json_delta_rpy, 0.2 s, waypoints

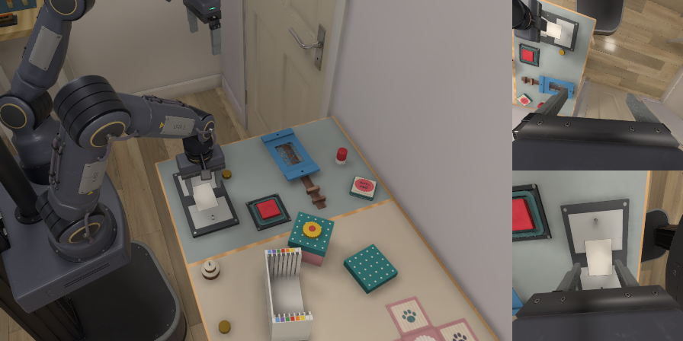R 373 -201 905, 0 0 -100, -98 21 0, 63. L 521 20 1177, 0 0 -100, 0 100 0, 110. Base. Camera 101 -877 1794, 35 55 -76, 84 -54 0

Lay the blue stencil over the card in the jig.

{"right": {"position": {"x": 37.6, "y": -0.1, "z": 23.2}, "rotation": {"roll": 0.0, "pitch": 0.1, "yaw": 0.5}, "grip": 0.94}, "left": {"position": {"x": -0.5, "y": 0.1, "z": 0.1}, "rotation": {"roll": 0.0, "pitch": -0.1, "yaw": 0.0}}}
